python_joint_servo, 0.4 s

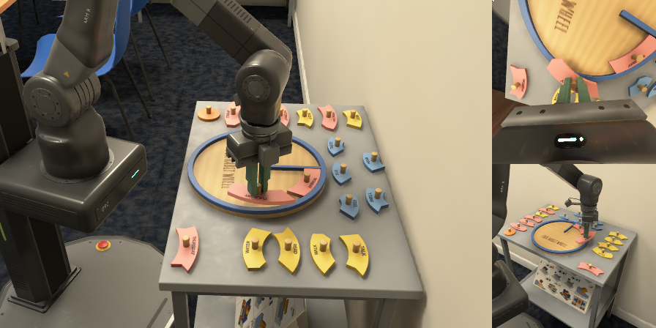R joints -2 33 94 0 54 -135, 514 -49 74, 0 0 -100, 67 74 0, 12. Torso joints 361. Camera 747 -783 681, -27 77 -59, 94 34 2
arm.servo_j([-0.038, 0.568, 1.633, -0.006, 0.940, -2.363])
arm.gripper.move(0.012)
torso.move(0.361)

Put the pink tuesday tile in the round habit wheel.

arm.servo_j([-0.105, 0.598, 1.618, 0.000, 0.928, -2.678])
arm.gripper.move(0.008)
